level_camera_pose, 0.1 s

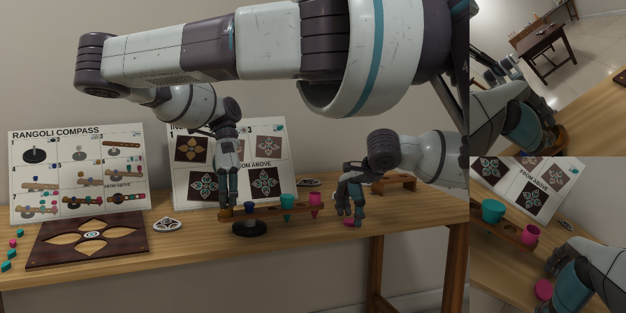R 326 483 1182, 0 100 2, -21 -1 98, 62, tips 21 17 153, 34 100 154, 9 99 154. L -33 414 1140, 1 100 0, -21 0 98, 7, tips 21 -44 153, 34 -72 154, 9 -72 154. Base. Camera 514, -1 25 97, 100 2 0
R582621545500600502479499598062t500500500i500500500m500500500 L492603535501600500479500598007t500500500i500500500m500500500 B500500500

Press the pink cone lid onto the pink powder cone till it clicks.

R581624545500600502479498598054t500505500i500497500m500496500 L492603535501600500479500598008i500499500
